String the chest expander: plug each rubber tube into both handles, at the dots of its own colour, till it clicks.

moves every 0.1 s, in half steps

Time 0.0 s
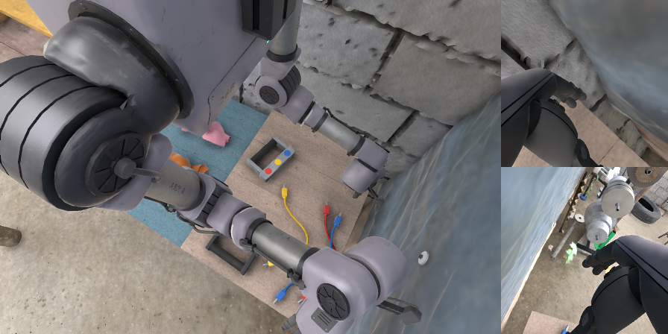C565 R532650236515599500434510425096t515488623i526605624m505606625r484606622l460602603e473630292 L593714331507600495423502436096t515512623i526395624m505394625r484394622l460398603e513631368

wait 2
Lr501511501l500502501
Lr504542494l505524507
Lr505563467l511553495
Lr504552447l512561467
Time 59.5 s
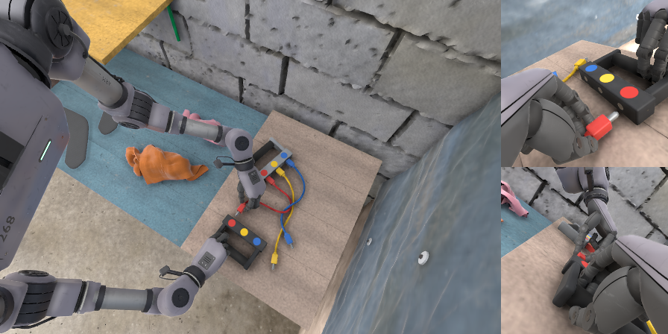C565 R470721285524590536550457575021t515530624i522566626m505566625r488542558l472539552e380651248 L490721317478593470436510577011t514467625i522437626m505444624r488459560l473461554e415651365

Rt503529489 L500500502
Rt503530488i498480493m500482493l500501499 Lm500499500r500500501l500500501
Rt503531487r500501499 L499500504t501496499i500505498r500500502
Ll500501501
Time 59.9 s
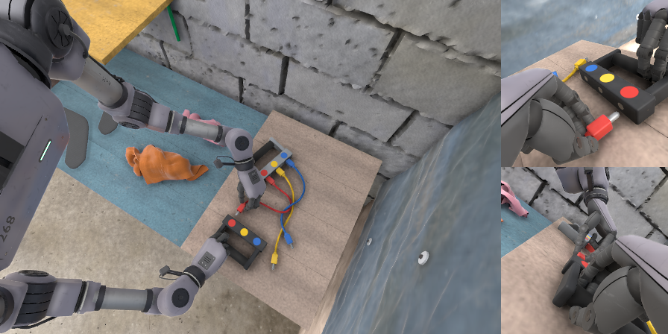C565 R470721285524590536550457575021t515530623i522566626m505566625r488543557l472540551e380651248 L490721318478593470436510577012t514467625i522437626m505444625r489459562l473461555e415651365

Lt501497499r500501502l500501502
Li500504499
L501500494502502500500t502494498i500504499m500501500
R497520504 L503498482504506499500t502492498i500505499r500500499l500499499
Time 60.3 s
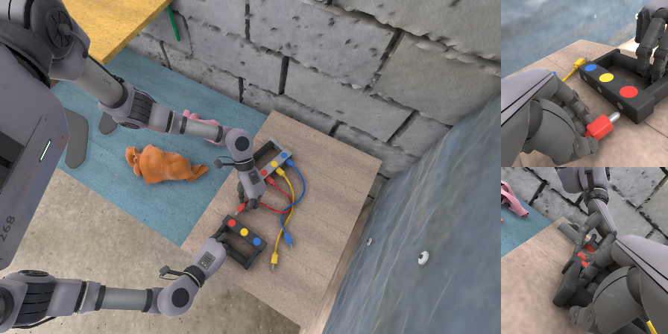C565 R470721285524590536550457575021t515530623i522566626m505566625r488543556l472540551e380651248 L490721317478593471437509577011t514467625i522437626m505444625r489460563l473462557e415651364

L502496476503508496500t502489497i499507498m500503499r500499498l500499498
L495498479502506498500t502485495i499510497m500505498r500500497
L490500486500500500500t502483494i499512496m500505497r500500497l500500498
R497520506 L488500488498496502500t503481493i499514496m500506497r500500497l500500498
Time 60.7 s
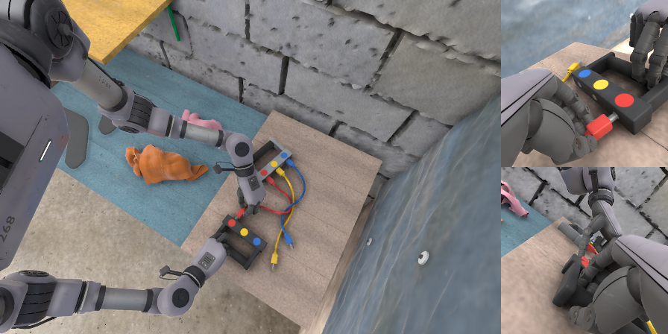C565 R470721285524590536550457575021t515530623i522566626m505566625r488543556l472540551e380651248 L489720313478594472439509579008t513465624i522437626m505446624r489460560l473461555e415652362

R499520506 L484500489497492504500t504478491i499515495m500507496r500499497
R501520508 L482502489495490503500t505475490i499517494m500509496l500499498
R500520510 L481504491495488503500t505472488i499518493m500510495r500499498l500499498
R502520511 L480504488495486505500t506469486i498520493m500512494l500499498
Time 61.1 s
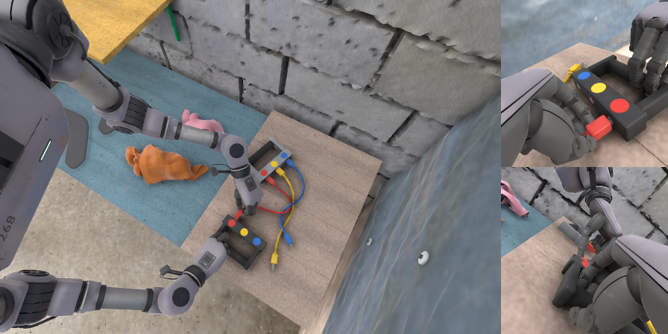C565 R470721285524590535550457575021t515529623i522565625m505565624r488543556l472540551e380651248 L488720311479593469434510575007t512464624i522438626m505446624r488459557l472461553e411652361

L478506484495488505500t507467484i498520492r500499499l500499498
R502522511 L478504484m500512493r500499499
L477506482i498520492m500513493
L477506482497500504500
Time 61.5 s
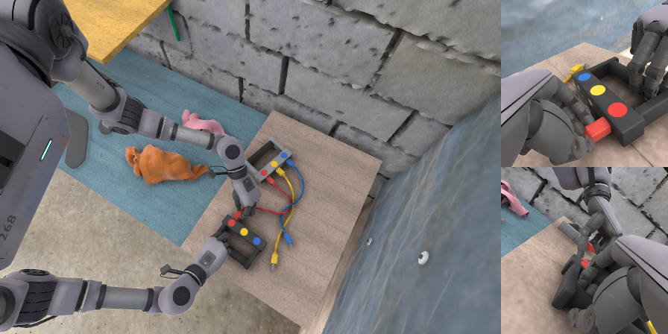C565 R470721285523591535550458575021t515527623i522564625m505563624r488543556l472540551e380651248 L487720310480592467430510571007t510464624i522439626m505446623r488457556l472460551e408652360

R499522506 L484506487500506502500
R495522503 L497504493502518500500
R494522501 L504502499504522499500
R494522499 L506502501504518499500
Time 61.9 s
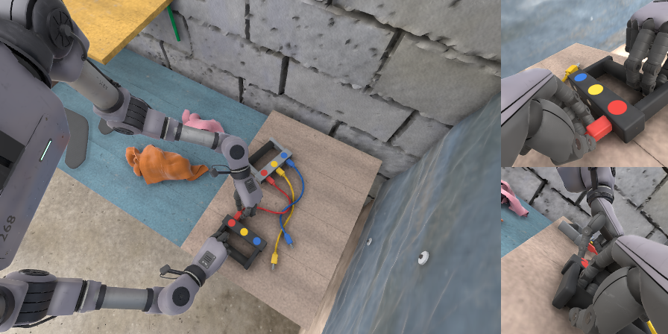C565 R470721285524590535550457575021t515528623i522564625m505564624r488543556l472540551e380651248 L487720310478593471436509577007t512465624i522439626m505447623r488457556l472460551e412652360

L504502503
L502500502500504500500
L502500502
hold
hold
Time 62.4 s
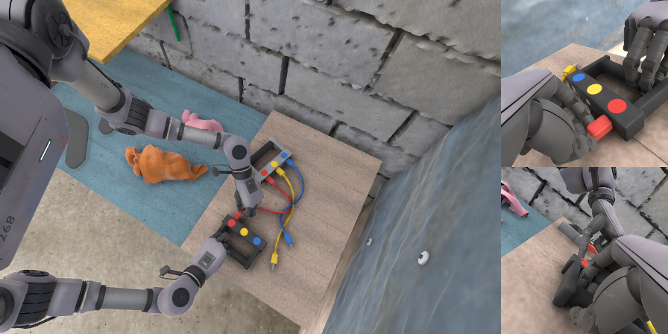C565 R470721285524590536550457575021t515529623i522566625m505565625r488543556l472540551e380651248 L487720311477593472439509579006t513464624i522439626m505448623r488457556l472460551e413652360

R496514501t501517495i499490497m500491497 L500502500t506469486i498519493m500510495r500500501l500500501
R496508501t500499500i500499500m500499500 L500498500t504481493i499512496m500504498r500501504l500501504
R496502501i500501500m500501500 L502488502t502498499i500502499m500493501r500500507l501502506
R496500501 L508474503500498500500t502508500i500495499m500487502r500502509l500501506
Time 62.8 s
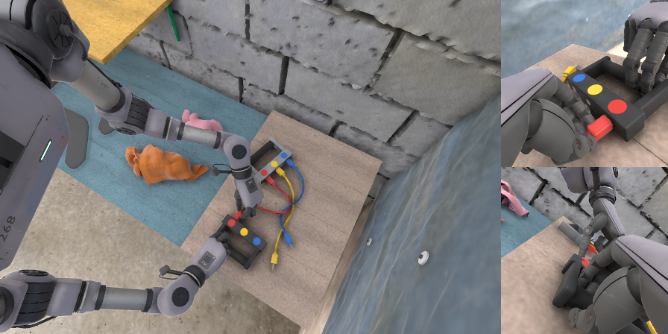C565 R470721285524591535550457575025t515527623i522568626m505567625r488543556l472540551e380651248 L488719311477594473439509579009t514465624i522438626m505445624r488458561l473461555e413652360

R496500501t500499500i500501500 L519454495500490500500t502511500i501493499m500483502l500501505
R498496502m500501500 L531446483500482500500t501503501i500500499m500496502l500501503
R498482500t500496500i500505500m500505500 L543456465500472500500t500501500i500500501m500499500
R496462497t500492500i501508499m500508500r500498504l500498504 L549474451498464500500t500501500i500499500m500499500
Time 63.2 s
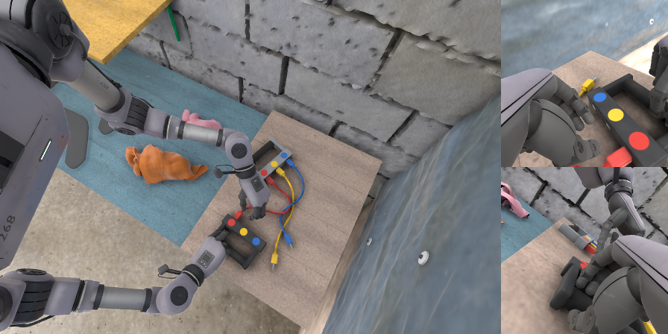C565 R469718285523591535550458575030t515525623i523570626m505570625r488543556l472540551e379651248 L495709306482594470428508569020t515471624i522436626m505435625r489460566l473462559e413652360

R485440493t500493501m500506501r500497507l501498505 L552488442498460500500t500504500i500496500
R475428490t500500501i500496500m500498500r500497509l501498508 L551498440498460500500
R479450492t500507501i499490500m500492500 L548504443500460500500t500502500
R490476496t500511500i499489500m500489500 L550510444500460500500
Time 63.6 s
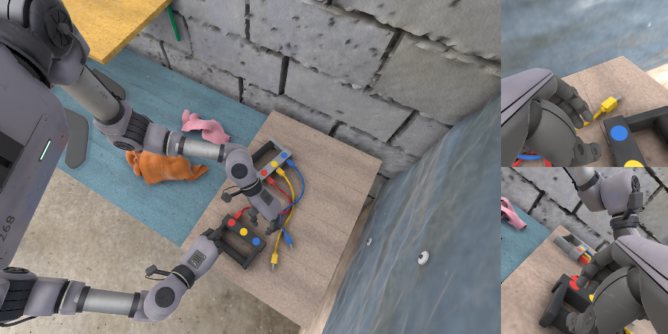C565 R465707284523591535550458575029t515524624i522568625m505569625r489540565l473538559e371648249 L505709294491593465412508546028t515475624i522432625m505432626r489460566l473462559e414654349

Rt500505500i500500499m500498500 L550514444500460500500
Rt501515497i500496499m500494498r500501498l500500498 L548516445500464500500
Rt500501500i500498500m500498500r500501500l500500499 L536518457500472500500
Rt500501501i500498501r500500501 L525514470500480498500
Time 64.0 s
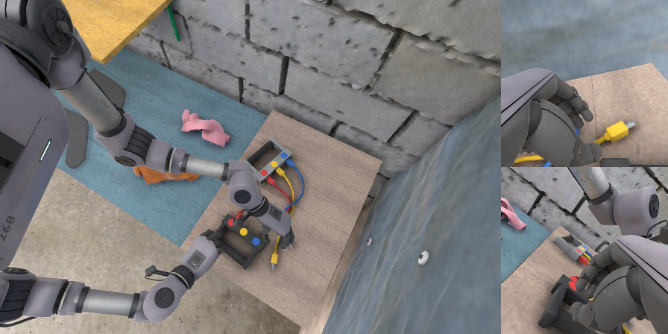C565 R465707284523591535550458575014t515535623i522564624m505563624r489540565l473538559e371648249 L514712284498593463404508526028t515475624i522432625m505432626r489460566l473462559e418654337

Rt500497501i500502501m500501501l500500501 L512510488500488498500
Rt501512497i500496499m500495498r500500499l500500499
Rt500499500i500498500m500499500r500500499l500500501
Rt500497500r500500501
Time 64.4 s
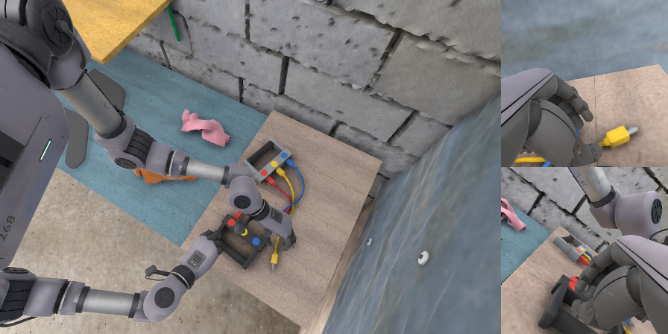C565 R465707284523591535550458575008t516538623i522562625m505560624r489540565l473538559e371648249 L515713283501593463403509521028t515475624i522432625m505432626r489460566l473462559e419653335

Rm500502501r500500501l500500501
L499506496
Rm500501500 L497514491
L497526483
